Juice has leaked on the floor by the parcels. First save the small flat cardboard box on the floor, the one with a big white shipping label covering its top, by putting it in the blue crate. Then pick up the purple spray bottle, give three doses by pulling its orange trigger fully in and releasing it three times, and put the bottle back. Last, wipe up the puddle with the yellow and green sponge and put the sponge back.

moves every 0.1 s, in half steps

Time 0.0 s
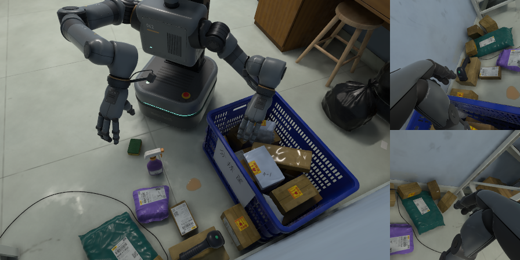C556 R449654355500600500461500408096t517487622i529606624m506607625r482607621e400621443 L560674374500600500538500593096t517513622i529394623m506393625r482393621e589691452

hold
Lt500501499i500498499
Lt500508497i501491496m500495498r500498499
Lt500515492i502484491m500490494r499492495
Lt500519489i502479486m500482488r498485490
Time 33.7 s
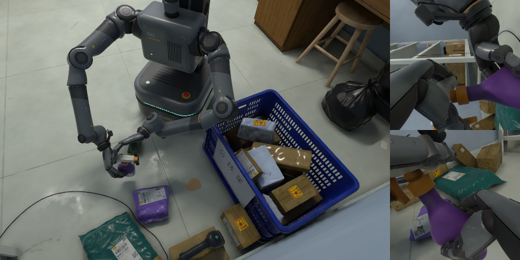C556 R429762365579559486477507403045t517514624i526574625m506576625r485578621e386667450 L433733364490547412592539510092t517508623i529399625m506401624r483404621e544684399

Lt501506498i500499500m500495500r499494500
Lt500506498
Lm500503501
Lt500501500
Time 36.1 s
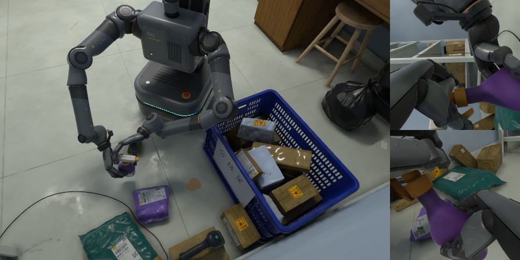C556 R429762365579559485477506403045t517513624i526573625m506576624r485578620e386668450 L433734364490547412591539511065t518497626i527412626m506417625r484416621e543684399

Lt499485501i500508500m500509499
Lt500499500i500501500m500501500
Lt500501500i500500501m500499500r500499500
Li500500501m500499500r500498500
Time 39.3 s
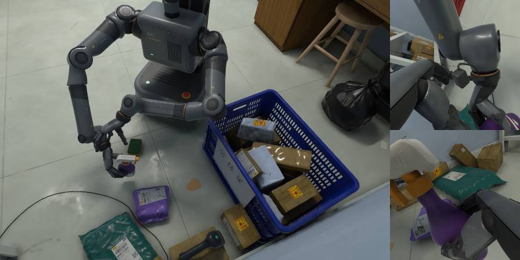C556 R429762365579559486478507403045t516514624i526574625m506576625r485578621e386667450 L417728383498587451596515522096t517513622i529395624m506393624r482393621e531678396

L511550529524512491500
Ri499481495r499495499 L507526514511506494500
Ri499481495r499495500 L503510507
Rt504537489i499481495r499496500
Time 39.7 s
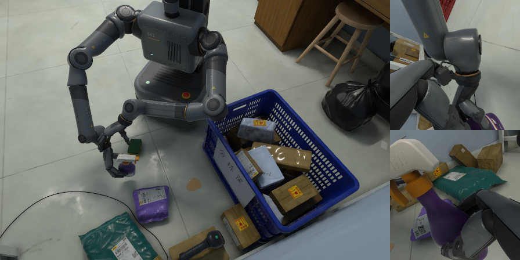C556 R429763365580558485477506403045t516513624i526574625m506576625r485578621e385669450 L419735387499592461598508518096t517513622i529393623m506393624r482393621e532679396

Ri499481495r499495499
Ri499482495r499495499
Ri499482495r499495499 L502500500500500500500i500501500
Rt505537490i499482496r499495500 L500484490493496503500e498492498
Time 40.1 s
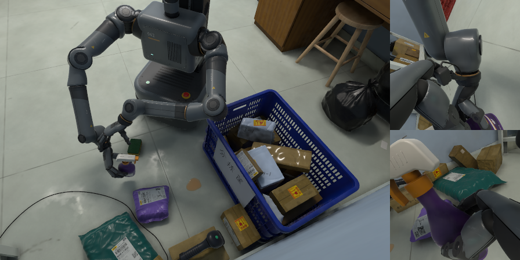C556 R429763365580558484477506403045t516513623i526574625m506576625r485578621e385669451 L419735387499592461598509519096t517513622i529394623m506393624r482393621e532679396

Ri499482496r499495500 L498464481485494505500e497486495
Ri499482496r499495499 L495440485481492504500
Ri499481495r499495499 L498428502485494505500
Ri499481495r499495499 L503422537496500501500
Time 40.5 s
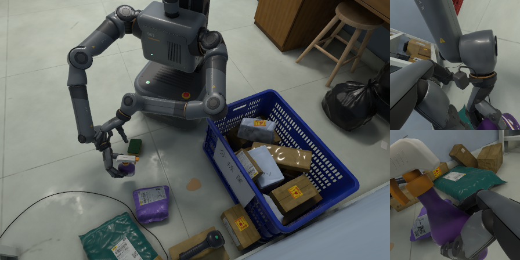C556 R429762365579559486477507403045t517514624i526574625m506576625r485578621e386668450 L418724385498587451596515522096t517513622i529398625m506393624r482393621e532676395

Ri499481495r499496500 L509432567507504495500
Ri499481495r499496500 L517468587518510491500
Ri499481495r499496499 L525514591525516489500e506492499
Ri499481495r499495499 L528550583525518487500
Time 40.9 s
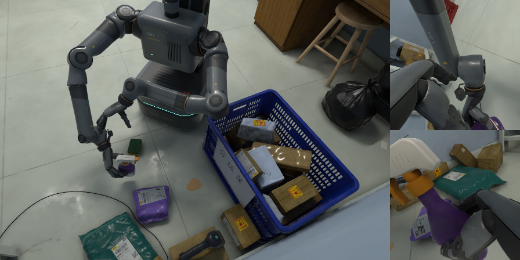C556 R429762365579559486478507403045t517513624i526574625m506576625r485578621e386667450 L421716399499591459598509518096t517513622i529399625m506393624r482393621e533672394

R504496501i499481495r499495499 L529570577525516487500
R523498507499496496500i499481496r499496500 L531580571527516487500
R546498515498490491500i499481496r499496500 L531580569527518487500
R573502525495484487500i499481495r499496499 L530580565525516487500
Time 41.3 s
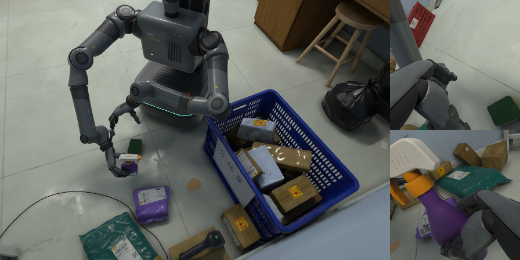C556 R434762366582557488481507402045t517514624i526574625m506576625r485578621e386668449 L429733418505598479600496504096t517513622i529399625m506393624r482393621e536678396

R590504530493482484500i499481495r499495499 L528578563523514488500e504524509
R597508534493482482500t503537490i499481495r499495499 L522564551520512490500
R595512533492482480500i499481495r499496500 L519546538516510493500
R572530527493484484500i499481495r499496500 L510524520
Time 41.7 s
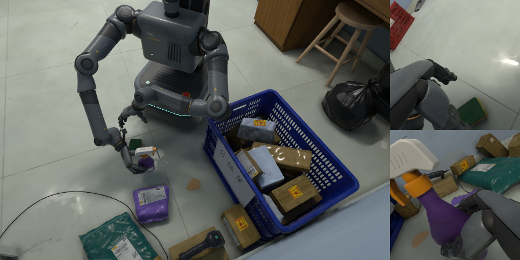C556 R452764373588547496493504400045t517513624i526574625m506576625r485578621e391677449 L433746428511599491599489494096t517513622i529399625m506393624r482393621e536682398

R547546518496490491500i499482495r499496499
R523550509499496496500i499482495r499495499
R507542504i499482496r499495499
R498530500t505537490i499482496r499496500
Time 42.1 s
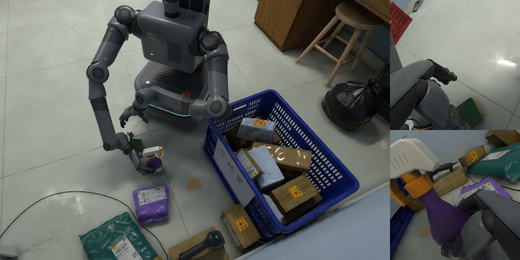C556 R461774376591541501500501400045t516513623i526574625m506576625r485578621e400688449 L434748430511599493599488492096t517513622i529399625m506393624r482393621e536683398

R500522500i499482496r499496500
R500512500i499481495r499495499
Ri499481495r499495499
Ri499481495r499495499
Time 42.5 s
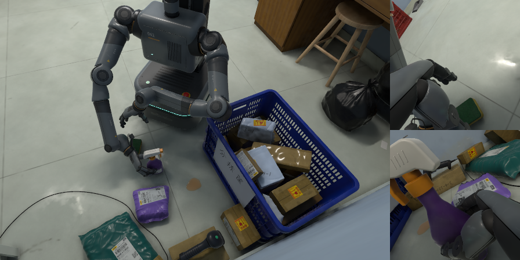C556 R461778376591541501500501400045t517513624i526574625m506576625r485578621e402691450 L434748430511599493599488492096t517513622i529399625m506393624r482393621e536683398

Ri499482495r499496500
Ri499482495r499496500
R498500500i499482496r499496499
R498504500i499482496r499495499
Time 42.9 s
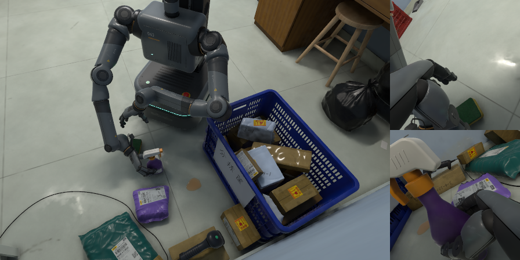C556 R461778376591541500500501400045t517513624i526574625m506576625r485578621e402691450 L434748430511599493599488492096t517513622i529399625m506393624r482393621e536683398

R500508500i499482496r499495499
R500498500i499481495r499496500
Ri499481496r499496500
Ri499481496r499496500
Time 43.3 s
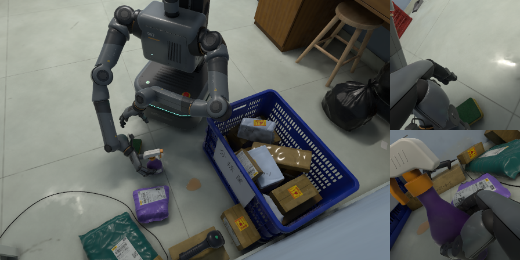C556 R461778376591542500500501400045t518513624i526574625m506576625r485578621e402691450 L434748430511599493599488492096t517513622i529399625m506393624r482393621e536683398

R500498500t503537490i499481496r499496499
Ri499481495r499496499
Ri499481495r499496500
R500500500t502532492i500484496m500490498r499497500
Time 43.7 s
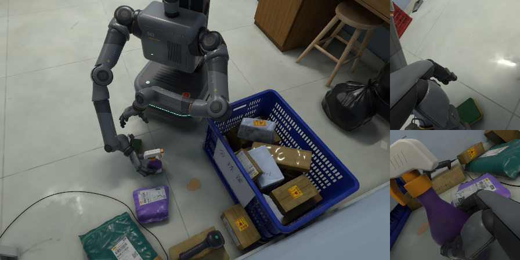C556 R461778376591542500500501400045t517513624i526574625m506576625r485578621e402691450 L434748430511599493599488492096t517513622i529399625m506393624r482393621e536683398

Rt501514498i500493499m500496499r500498500
Rt500499500i500501500m500501500r500500499
Ri500501500r500501500
Rt501499500i500502500m500502500r500502500
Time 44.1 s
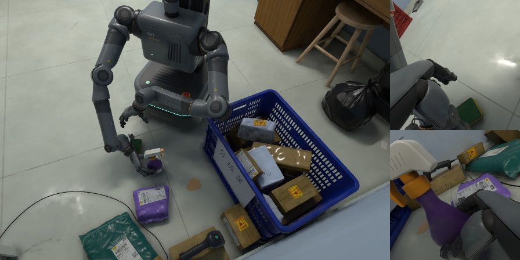C556 R461778376591542500500501400049t517511624i526574625m506577625r485578620e403691450 L434748430511599493599488492096t517513622i529399625m506393624r482393621e536683398

Rt501500500i500503500m500502500r500503500
Rt501497500i500505500m500504500r500505500
Rt500494500i501510500m500509500r499510500
Rt499491500i501514500m500514500r499514500
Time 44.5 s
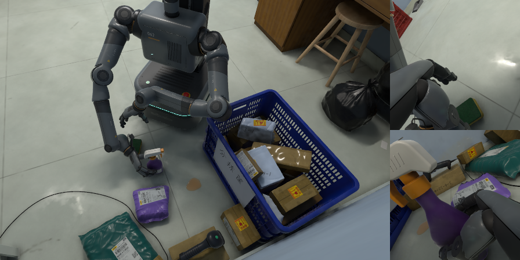C556 R461778376591541500500501400055t518509624i526579625m506580625r484583621e402691450 L434748430511599493599488492096t517513622i529399625m506393624r482393621e536683398

Rt499488500i502516500m500517500r499515500
Rm500511500
Rt500496500m500504500r500503500
Rr500499500
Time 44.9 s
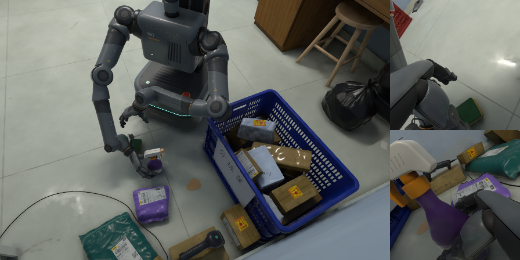C556 R461778376591542500500501400085t517496624i528596625m506598625r483599621e402691450 L434748430511599493599488492096t517513622i529399625m506393624r482393621e536683398

hold
hold
R476492499498500500500 L507516487502500500500t500496501i500502500m500504500r500505500
R449484500498500498500 L516536471506500501500t499491502i500503500m500510500
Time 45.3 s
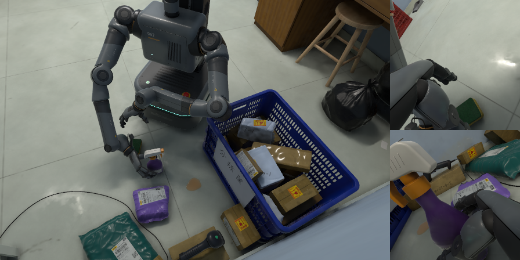C556 R459777376591541500500501400084t517496624i528597625m506597625r483598621e402691450 L435749429511599493599489492096t517512622i528400625m506394624r482394621e537683398

R427472500498500498500 L523556456508500502500t499491501i500502499m500506500r500504500
R418460502 L525566448510500500500m500505500r500504500
R408442500501502504500 L520574443515498499500t500498500r500504500
R412430501502504511500 L505570446517498497500t500497501i500498500r500504500
